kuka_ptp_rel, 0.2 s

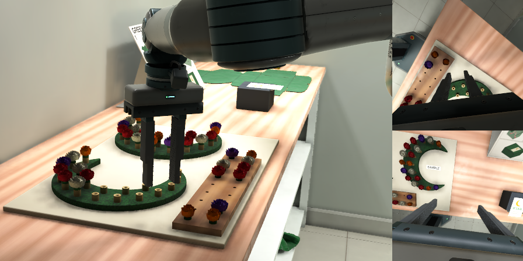R joints 110 56 -104 119 -79 88 -119, 516 -300 1103, 0 0 -100, 0 -100 0, 128. L joints 85 63 -96 121 -98 82 13, 500 337 954, 1 0 -100, 72 69 1, 40. Torso joints 771. Base. Camera 178 1230 1317, 27 -92 -28, -96 -29 4

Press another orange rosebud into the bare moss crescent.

R: PTP_REL {A1 -0.05, A2 -0.05, A3 -0.02, A4 -0.12, A5 -0.01, A6 -0.01, A7 -0.08}
L: PTP_REL {A1 -1.41, A2 2.43, A3 -0.45, A4 4.29, A5 -2.06, A6 -0.62, A7 3.29}
